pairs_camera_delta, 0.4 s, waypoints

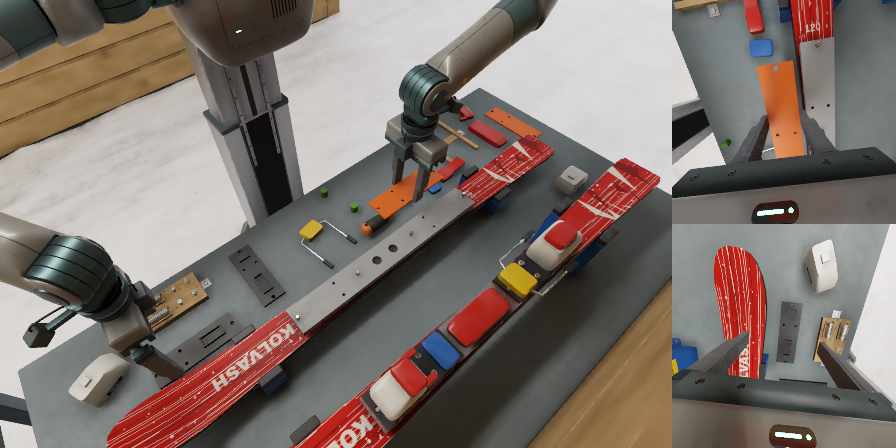R -315 208 673, 5 58 81, -59 -64 49, 128. L 165 -85 871, 4 58 82, 62 63 -47, 57. Base. Camera 801, -4 -58 -81

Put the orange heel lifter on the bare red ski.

R: position x=+0 y=+0 z=+0 | L: position x=+40 y=+23 z=-17 rotation rx=-0.3 ry=+0.1 rz=-0.5 grip=-10 | base forward=+0 left=+0 turn_left=+0.0
